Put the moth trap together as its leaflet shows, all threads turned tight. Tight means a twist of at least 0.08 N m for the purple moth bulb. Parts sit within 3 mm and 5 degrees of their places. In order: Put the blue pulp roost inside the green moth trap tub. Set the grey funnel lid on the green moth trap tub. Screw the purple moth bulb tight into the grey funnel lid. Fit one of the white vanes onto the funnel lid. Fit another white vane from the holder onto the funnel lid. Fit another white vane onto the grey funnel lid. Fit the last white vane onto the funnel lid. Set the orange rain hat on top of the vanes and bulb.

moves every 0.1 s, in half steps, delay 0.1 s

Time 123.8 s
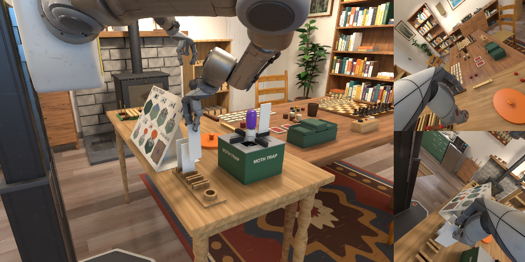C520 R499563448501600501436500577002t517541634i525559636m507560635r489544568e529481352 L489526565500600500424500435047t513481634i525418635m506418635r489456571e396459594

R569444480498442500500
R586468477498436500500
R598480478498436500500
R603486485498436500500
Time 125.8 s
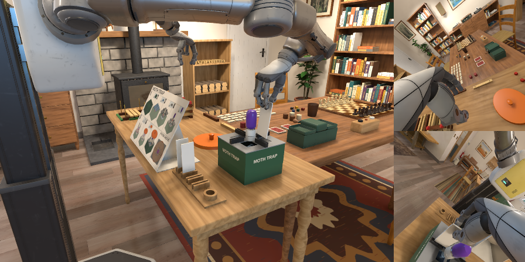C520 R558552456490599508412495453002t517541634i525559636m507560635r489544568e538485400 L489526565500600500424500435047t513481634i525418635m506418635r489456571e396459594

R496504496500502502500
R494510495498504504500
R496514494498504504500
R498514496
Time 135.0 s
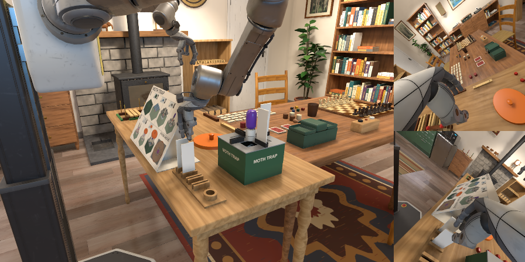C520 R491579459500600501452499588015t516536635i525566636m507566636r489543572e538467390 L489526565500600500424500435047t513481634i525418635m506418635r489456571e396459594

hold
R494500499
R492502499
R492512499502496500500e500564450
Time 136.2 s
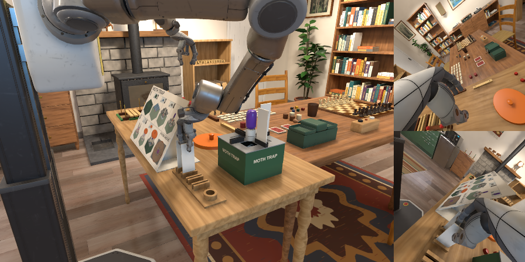C520 R490590459499600502450498586014t516536635i525566636m507566636r489543572e538484382 L489526565500600500424500435047t513481634i525418635m506418635r489456571e396459594

hold
Rt501503500i500497500m500498500
Rt501506500i500494500m500494500
Ri500494500
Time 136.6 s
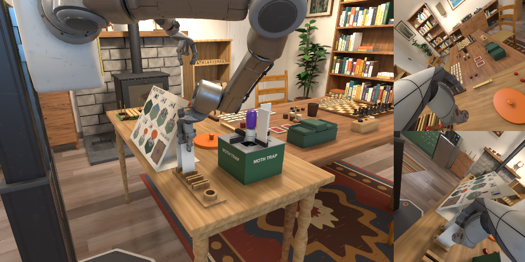C520 R490590459499600502450498586010t516538635i525564636m507564636r489543572e538484382 L489526565500600500424500435047t513481634i525418635m506418635r489456571e396459594

Rt501506500i500493500m500494500
Rt501506500i500493500m500494500
Rt500502499i500497499m500494499
Rt500504498i499497498m500499499r500500499
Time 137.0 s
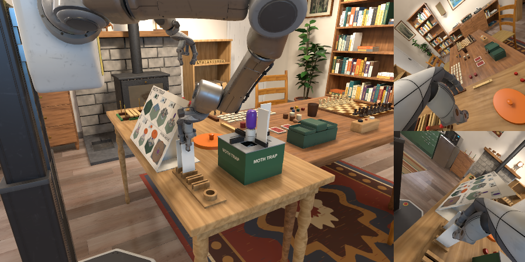C520 R490590459499600502450498586001t517541636i526558637m507558636r489543572e538484382 L489526565500600500424500435047t513481634i525418635m506418635r489456571e396459594

Ri499498498r500500497
R496496498i500500499
R496472498i500501499r500501497
R496444500500498500500
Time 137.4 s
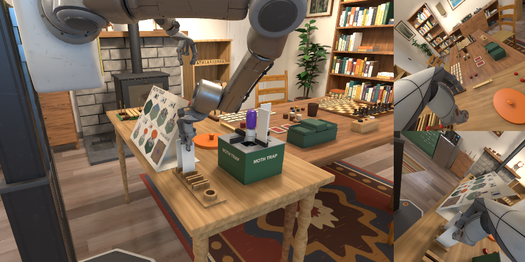C520 R490588459499600502450498586001t517540635i525556636m507558635r489544569e538482382 L489527565500600500424500435047t513481634i525418635m506418635r489456571e396459594

R496408500500488498500
R496382498498478498500
R502368502498470500500i501502500m500498499
R515372507498466500500
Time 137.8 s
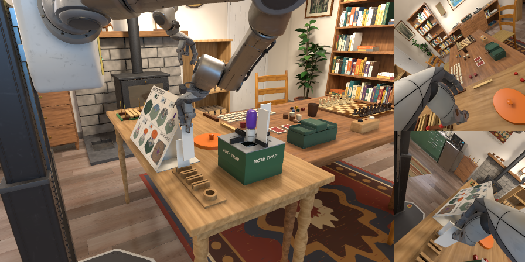C520 R490566459500600501438500579001t517540635i525555636m507559635r489544568e536472373 L489526565500600500424500435047t513481634i525418635m506418635r489456571e396459594

R538394521498458500500
R561422533498448500500
R572450540498440500500
R574470544500434500500
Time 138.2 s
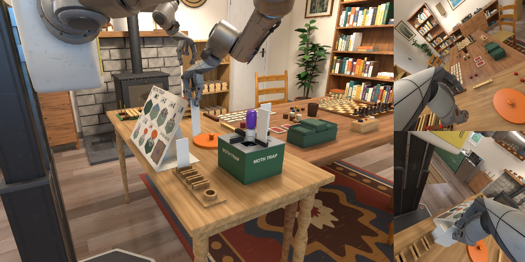C520 R501549465501600500415500553001t517540635i525555636m507558635r489544568e536470375 L489526565500600500424500435047t513481634i525418635m506418635r489456571e396459594

R580484547500432500500
R587490551500430500500
R589494551500430498500
R587498551498432498500
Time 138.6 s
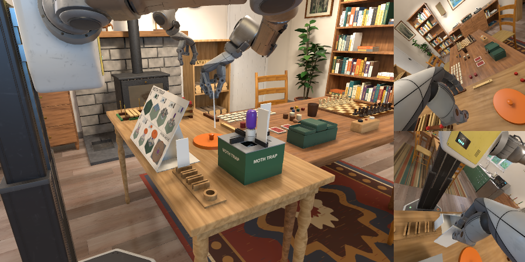C520 R519546475499600501400499506001t517540635i525555636m507558635r489544568e538475396 L489526565500600500424500435047t513481634i525418635m506418635r489456571e396459594

R578502546498432498500
R572504542498434496500
R572508542490446497500
R572514542482462498500
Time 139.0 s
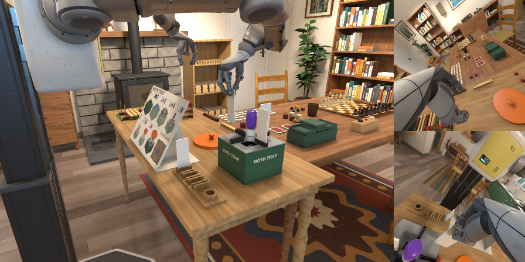C520 R535547485499600498407498462001t517540635i525555636m507558635r489544568e535478421 L489526565500600500424500435047t513481634i525418635m506418635r489456571e396459594

R545522528480480496500
R515528511486492495500
R502522498492498495500
R499510494
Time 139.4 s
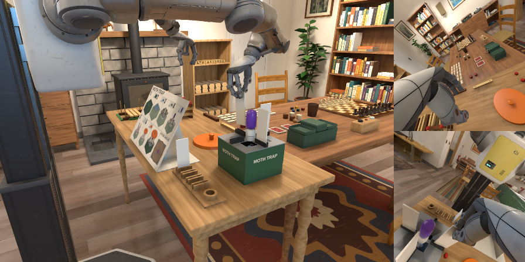C520 R541551489500599488411495454001t517540635i525555636m507558635r489544568e530482435 L489527566500600500424500435047t513481634i525418635m506418635r489456571e396459594

R498502494
hold
hold
hold
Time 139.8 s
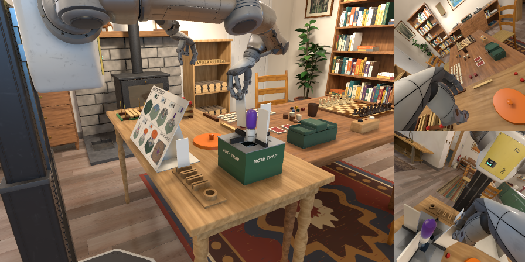C520 R541552489502599487411495454001t517540635i525555636m507558635r489544568e529483436 L489526565500600500424500435047t513481634i525418635m506418635r489456571e396459594

hold
hold
R499498494
R501498492
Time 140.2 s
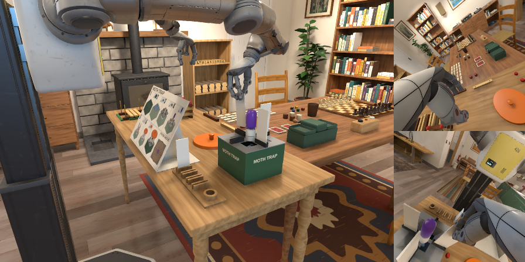C520 R541552489502599487411496454001t517540635i525555636m507558635r489544568e529482436 L489526565500600500424500435047t513481634i525418635m506418635r489456571e396459594

hold
hold
hold
R496500494500506500500
R493502493500514500500
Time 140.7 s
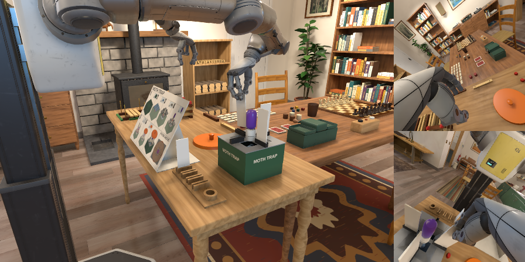C520 R541552488502599487411495455001t517540635i525555636m507558635r489544568e530483435 L489526565500600500424500435047t513481634i525418635m506418635r489456571e396459594

R495504490500518500500
R495506490500516500500
R496510494502510500500
R496512496
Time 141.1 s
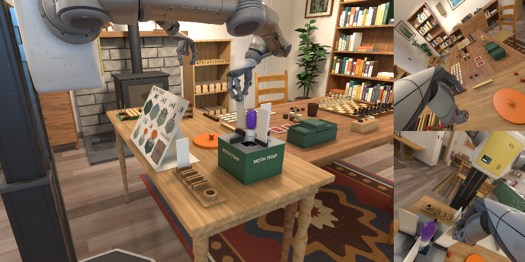C520 R540554487500599487406495465001t517540635i525555636m507558635r489544568e531484432 L489526565500600500424500435047t513481634i525418635m506418635r489456571e396459594

R498512496
R498512496
R496508500
R494502504
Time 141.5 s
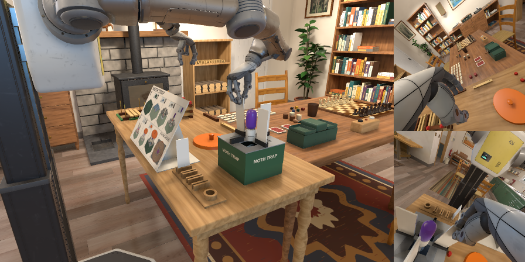C520 R540557487500599487406496466001t517540635i525555636m507558635r489544568e531486432 L489527565500600500424500435047t513481634i525418635m506418635r489456571e396459594

R496500502
R498500496504500500500
R503504488508500503500
R505506484510500505500
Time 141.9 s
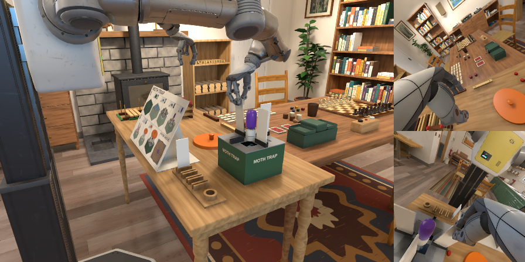C520 R540557488500599489406496466001t517540635i525555636m507558635r489544568e531486431 L489527565500600500424500435047t513481634i525418635m506418635r489456571e396459594

R506508481510500505500
R508508481510498505500
R507508485508486505500
R503504490504474504500
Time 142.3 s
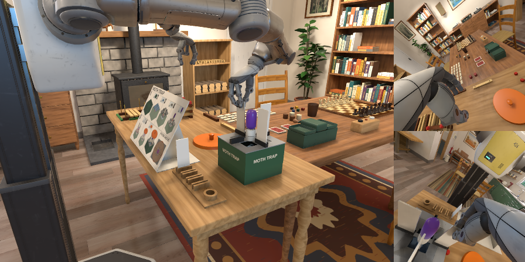C520 R541559486496600495407495465001t517540635i525555636m507558635r489544568e533487427 L489526565500600500424500435047t513481634i525418635m506418635r489456571e396459594

R499502494502480502500
R500502496
R498502496500498500500
hold
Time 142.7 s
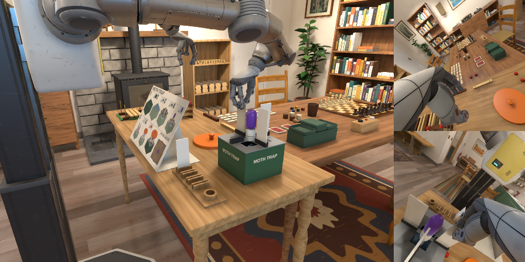C520 R542560485495600497412494454001t517540635i525556636m507558635r489544568e532488428 L489527565500600500424500435047t513481634i525418635m506418635r489456571e396459594

hold
hold
Rt500499500m500501500
hold
hold
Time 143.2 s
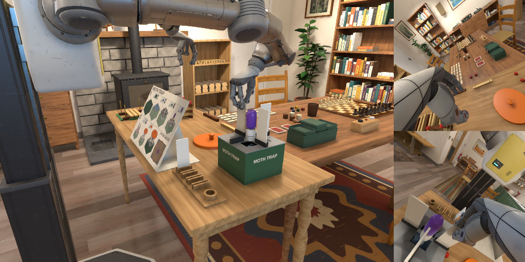C520 R542560485495600497412494453001t517539635i525556636m507558635r489544568e532488429 L489526565500600500424500435047t513481634i525418635m506418635r489456571e396459594

Rt500499500i500501501m500501500
hold
Rm500501500
Rt500499500i500501500
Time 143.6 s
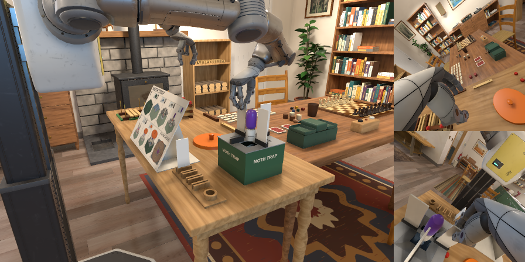C520 R542560485495600497412494453004t516537635i525556636m507559635r489544568e532488429 L489527565500600500424500435047t513481634i525418635m506418635r489456571e396459594

Rm500501500
Ri500501500
Rm500501500
Rt500499500i500501500
Rm500501500
